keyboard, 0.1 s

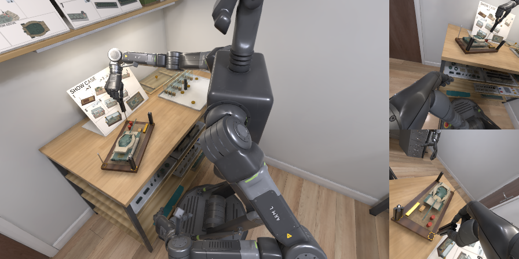R -397 620 860, -1 100 -3, -13 -3 -99, 4, tips 15 33 124, 16 60 125, 6 44 66, -10 41 59, -20 38 54. L -70 750 306, 32 66 68, 95 -21 -24, 96, tips 15 12 123, 21 -106 124, 4 -106 125, -13 -107 122, -28 -104 102. Base. Camera 804, 0 70 71, 100 -1 0

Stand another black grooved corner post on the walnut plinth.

R> d1 f13 x4
